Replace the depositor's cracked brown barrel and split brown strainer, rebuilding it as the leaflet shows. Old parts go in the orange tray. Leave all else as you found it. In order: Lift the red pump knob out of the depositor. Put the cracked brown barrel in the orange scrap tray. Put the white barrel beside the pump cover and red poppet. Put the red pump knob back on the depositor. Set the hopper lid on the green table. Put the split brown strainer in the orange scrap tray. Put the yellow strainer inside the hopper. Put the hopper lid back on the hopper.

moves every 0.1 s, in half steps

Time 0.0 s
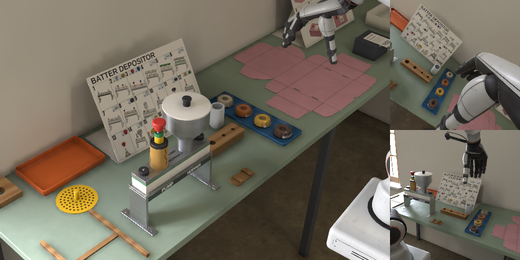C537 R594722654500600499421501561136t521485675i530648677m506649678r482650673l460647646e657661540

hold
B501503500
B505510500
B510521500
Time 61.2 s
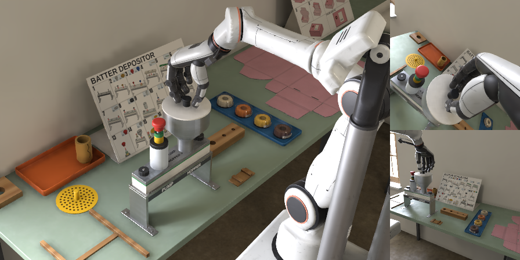C537 R501731596500600499415501552026t521542677i530589679m506590678r482591673l461594655e592662500

R503502500t500510500i500493499m500494499r500495500l500495500
Rt500499500i500498500m500499500r500494500l500495500
Rt501508497i500495498m500498499r500495500l500495500
Rt502516494i500490497m500495498
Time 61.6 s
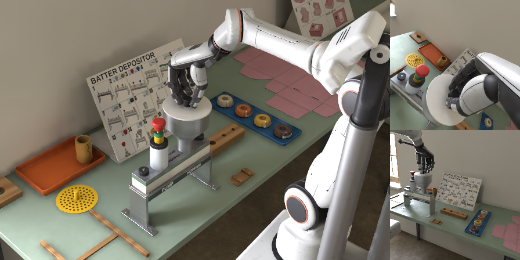C537 R501732596500600499415501552018t521546677i530584678m506586678r482582673l461585655e592662500

Rt502523492i499487496m500493497
R500498500t501514496i499491497m500495498l500499500
Ri499490497m501494498r500498500l500498500
hold
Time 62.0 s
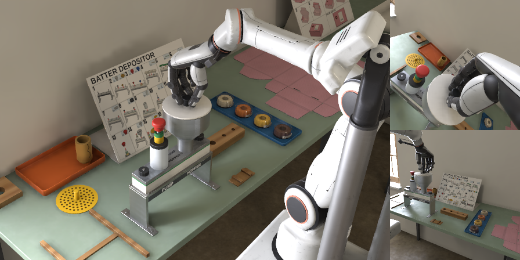C537 R501732596500600500415500552013t522549675i530583678m505585678r482580673l461582655e592662500

hold
R503484500
R507470504
R522462517500502500500
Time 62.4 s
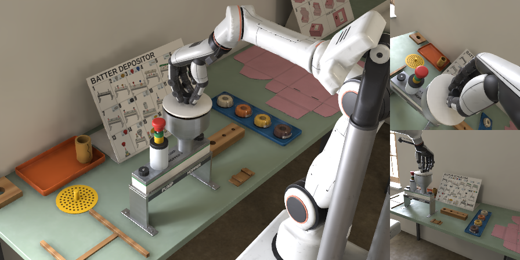C537 R501729596500600500415500552013t522549676i530583678m506585678r482578673l461581655e592662499

R539462532t501515496
R561470546500504500500t501517494i499489496m500493497
R576480559501504498500t502520494i499488496
R585492567501504498500t502521493i499487495m500492497
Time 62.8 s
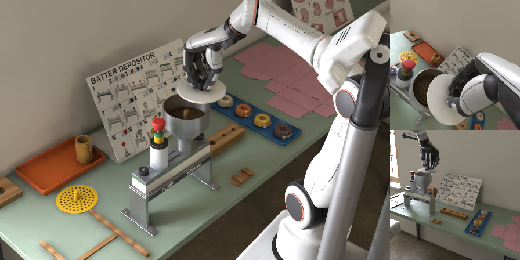C537 R513722606500600500416500554013t522549676i530582678m505585678r482578673l461581655e589662499

R587502568501504498500
R581520563501504498500t502520493
R573536556501504498500
R566562550501504498500
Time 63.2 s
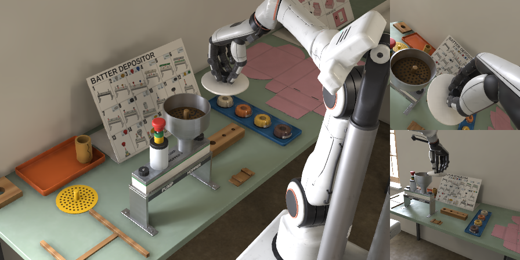C537 R530726620499600501418499557012t522550676i530582678m505584678r482578673l461581655e583661503

R554580542501504498500
R545592534501504498500
R540596530501504498500
R539598529501506498500
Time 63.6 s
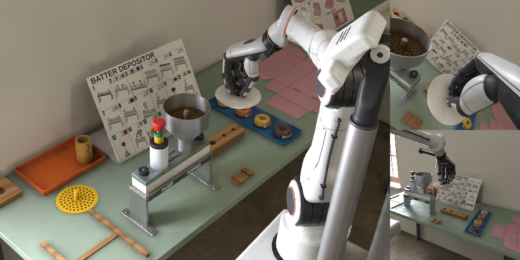C537 R541745628499600501419499559012t522550675i530582678m505584678r482578673l461581655e581660511

R536598529
R533598526501504498500
R534598525504504498500
R536600526504504498500
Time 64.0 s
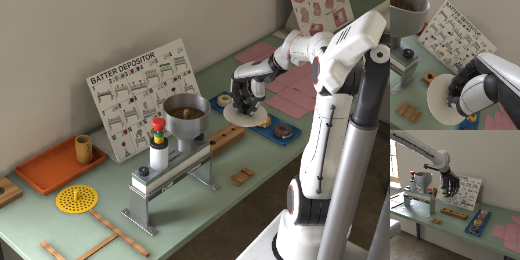C537 R548766634499600501421499562012t522550675i530582678m505584678r482578673l461581655e580660523

R534600525503504500500
R531598525503506500500
R531600525
R530598524501504498500
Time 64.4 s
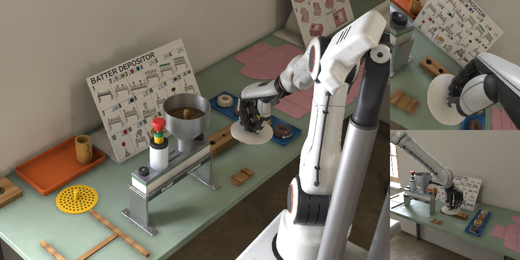C537 R556788640499600502423498564012t522550675i530582678m505584678r482578673l461581655e581663539

R528598522503504500500
R522590517503504500500
R514578512
R506556505
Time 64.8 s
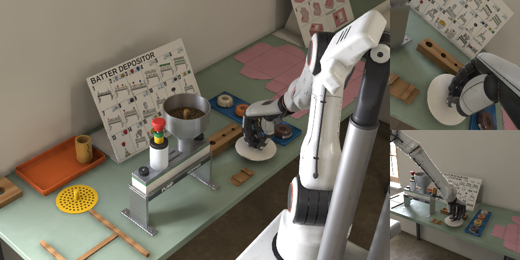C537 R561808644499600502425498566012t522550675i530582678m505584678r482578673l461581655e584668554

R501534498503502500500
R498514496
R498504496501500498500
R497504497
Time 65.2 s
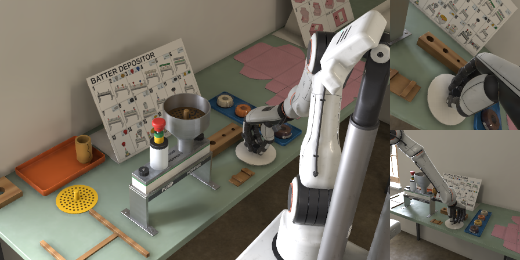C537 R561812644499600503425498566012t522550675i530582678m505585678r482578673l461581655e584670557

hold
Rt501515495i499490497m501495498
R497502497t500505498i500497499m500498499
R497498497t500499500i500501500m500501500r500501500
Rt500499500i500502500m500501500r500502500l500502500
Rt500499500i500502500m500502500r500503500l500503500
Rt500498500i500502500m500502500r500503500l500504500
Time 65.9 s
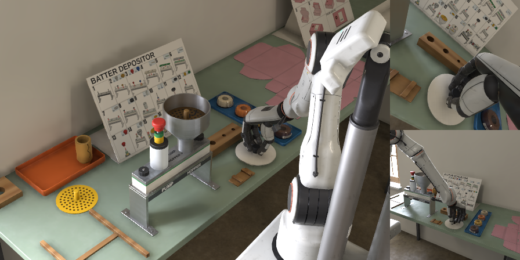C537 R561812644500600503425498566016t521548675i530585678m505587678r482580673l461583655e584670557

Rt500494500i500507500m500506500r500507500l500507500
Rt500486501i499514500m500512500r500516500l500511500
Rt500483501r500516500l500512500
Rt500485501i500507500m501506500l500512500
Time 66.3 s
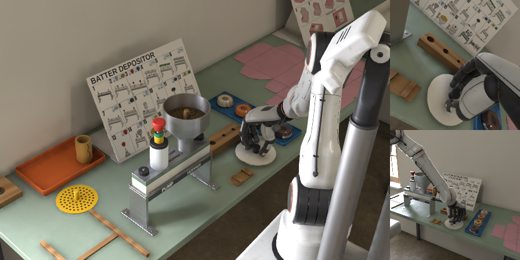C537 R561812644500600503425498566039t521537676i530597678m505597678r482595673l461594655e584670557

Rt500489500
R501498498t500493500
R501482498t500497500
R498464499t500502501
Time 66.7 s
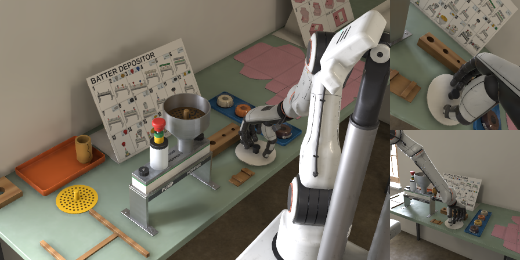C537 R561810644500600503425498566051t521526676i530598678m506599678r482598673l461601655e584669556

R494450495t500507500
R489442491503502500500t500504500i500498500m500496499r500497500l500497500
R478430483504504498500t500507500i500495500m500494499r500495500l500495500
R467416474504504498500t500511500r500495500l500495500
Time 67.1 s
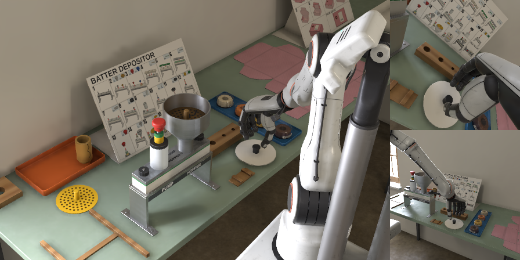C537 R559798643500600505426497568043t521532676i530596678m506595678r482596673l461599655e582664545

R458410469504504498500t500511500i500495500m500495500r500495500l500495500
R455410466504504498500t500504500i500495500m500496500l500496500
R454414465504504498500t500503500
R452414463504504498500t500505499i500497499m500499500r500499500
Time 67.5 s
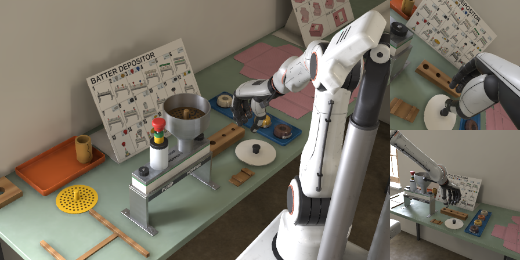C537 R549779636502600509429495570027t521541677i530590678m506590677r482591673l460594655e580660524

R449414464503504500500t500501500i500499500
R449414464503504500500t500504499i500497500m500499500
R449414464504504498500t501511497i499494499m500497499
R452414463504504498500t500502500i500499500m500499500
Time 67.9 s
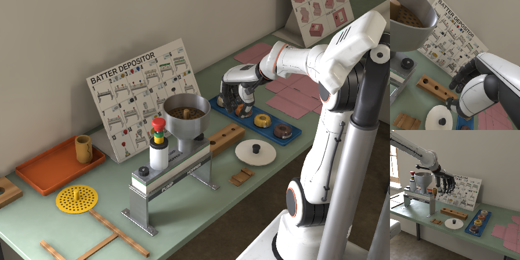C537 R539760628504599513431493572019t522547675i530586678m506589677r482591673l460593655e582660505

R451414462503504500500t500496501i500503500m500501500
R449416464503504500500i500505501m500502501
R448416462503504500500
R449418461504504498500
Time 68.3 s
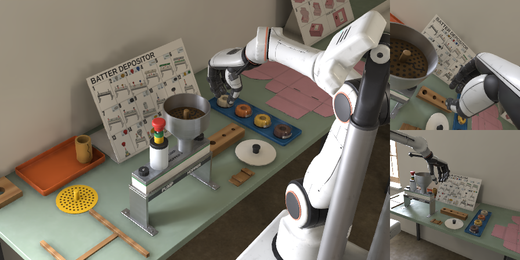C537 R528742620505599516433492574024t522544676i530589678m506590678r482591673l460593655e589663494

R445422457504504498500
R440432453503504500500
R436454446503504500500
R432478441503504500500
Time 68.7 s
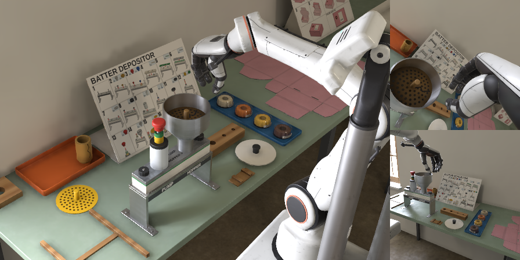C537 R515727610507598520436490576025t522543676i530590678m506590678r482590673l460593655e598665492

R434506439503504500500
R438524443501504498500
R452528455501502498500
R467522471
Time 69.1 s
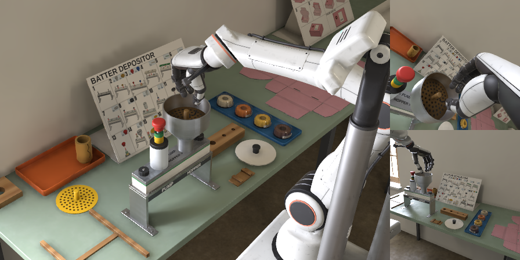C537 R502730598510597522438488578025t522543676i530590678m506590678r482591673l460593655e604665498

R483512485499500502500
hold
hold
R503500500500500500500
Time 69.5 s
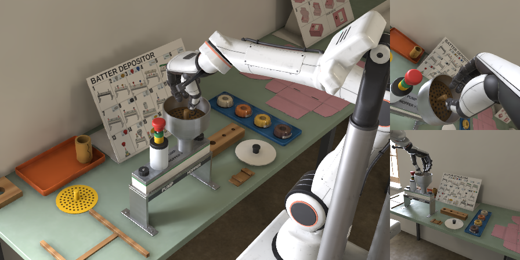C537 R500732596509597522438488578025t522543676i530590678m506590678r482591673l460593655e604664500

hold
hold
R499510502
R497522500499500502500
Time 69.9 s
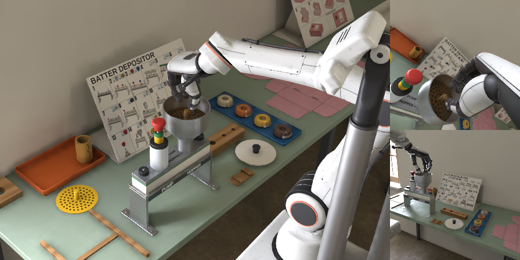C537 R500733596509597522438488578025t522543676i530590678m506590678r482591673l460593655e604664500

R497532500
R500536500t500502500i500497500m500497500r500497500l500497500
R502534501t500504500i500495500m500495500r500495500l500495500
R502524501i500495500m500495500r500495500l500495500
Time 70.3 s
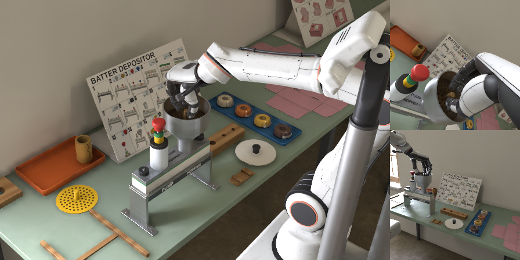C537 R500740596509597522438488578021t522545676i529587678m506587678r482588673l460591655e603664500

Rt500504500i500495500m500495500r500495500l501495500
R500502500t499503500i500495500m500495500r500495500l501495500
Rt499503500i500495500m500495500r500495500l500495500
Rt500503501i500495500m500495500r500495500l500495500
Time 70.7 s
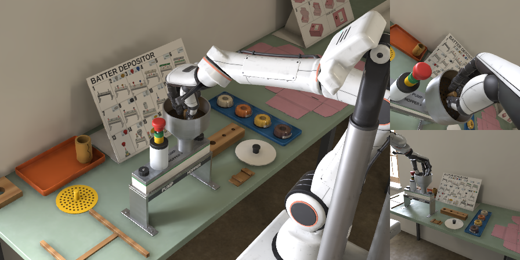C537 R500742596509597522438488578010t521549676i529581678m506581678r482582673l461584655e602664501

Rt500504501i500494500m500498500r500495500l500495500
Rt500499500i500494500m500500499r500495500l500495500
Rt500504498i500498499m500498499r500495500l500495500
Rt501510496i500496497m500496498
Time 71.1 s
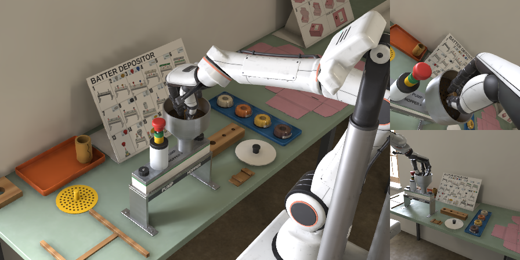C537 R500742596509597522438488578008t521549677i530577679m506581678r482576673l461579655e602664501

Rt501513496
Rt501511497i500496498m500496498
R502496501
R502480501
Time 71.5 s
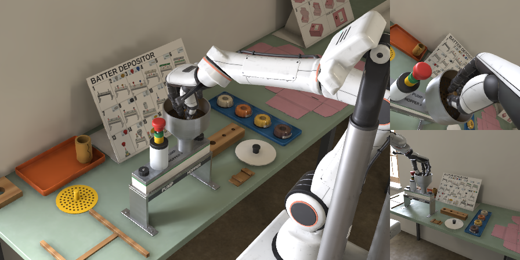C537 R500742596509597522438488578005t522552676i530577677m506580678r482574673l461576655e602664501

R502460501m500495499
R501442498
R500434500
R492440503m501495497
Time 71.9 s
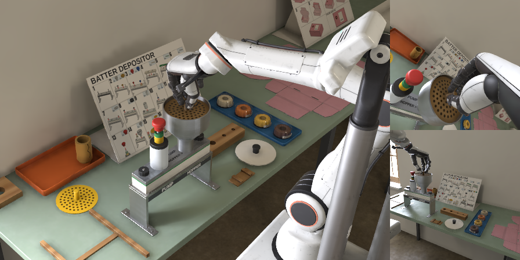C537 R500731596509597522438488578005t522552676i530577677m505580679r482574673l461576655e604664500

R479452506t500511497i499494498m501494497
R452464509t500512496
R426468512t500513496i499494498
R406480513
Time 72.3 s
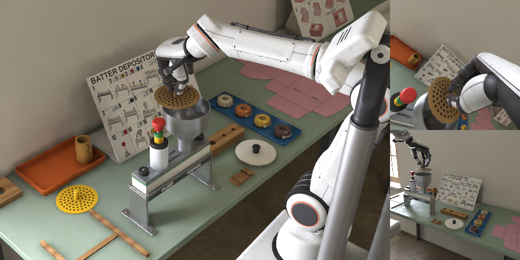C537 R490721597509597522438489578004t522552676i530577677m506580678r482574673l461576655e597662506

R399492512502500501500
R394506511
R396516509
R400534508
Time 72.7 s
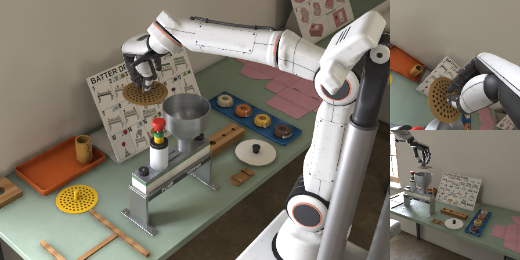C537 R467722600510597522438489578004t522553676i530577677m506580678r482574673l461576655e579660517

R408548507
R415562508
R421570508
R422574506
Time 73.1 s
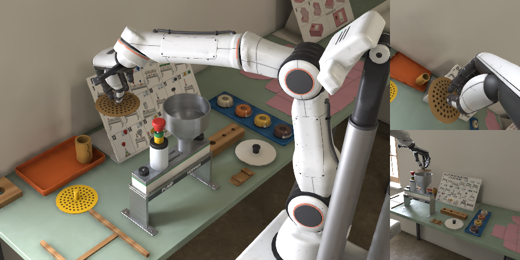C537 R448735601510597522439489578004t522553676i530577677m506580678r482574673l461576655e561662524

R425576506
R428576506
R430576507
R430576507
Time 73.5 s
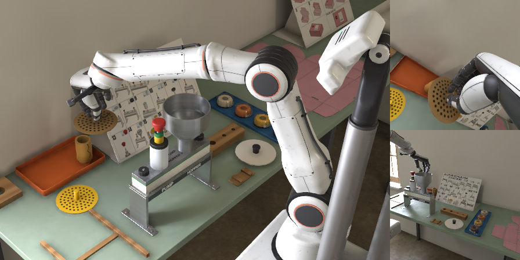C537 R431752602510597522438489578004t522553676i530577677m506580678r482574673l461576655e544668530

R430576507
R428576506
R430576507
R430578510
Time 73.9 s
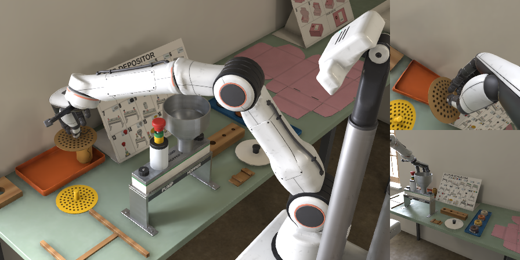C537 R415769603510597522438489578004t522553676i530577677m506580678r482574673l461576655e528679534

R431578511
R434576514t499512496m501493497
R436578518
R445576526
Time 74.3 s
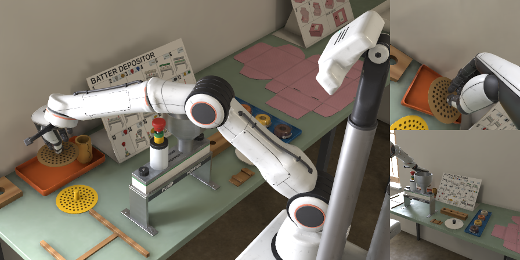C537 R402785606510597522439489578004t522553676i530577677m506580678r482574673l461576655e513695538

R454574531
R468554530
R480536523
R492516515
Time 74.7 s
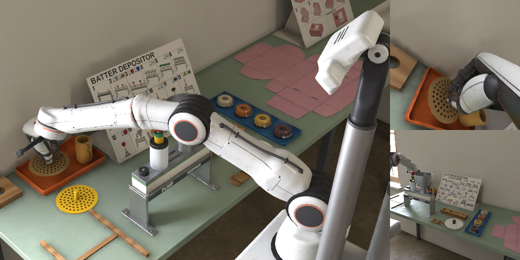C537 R392800611510597522438489578004t522553676i530577677m506580678r482574673l461576655e504710542

hold
hold
Rt498508497i500497499m500494497
hold
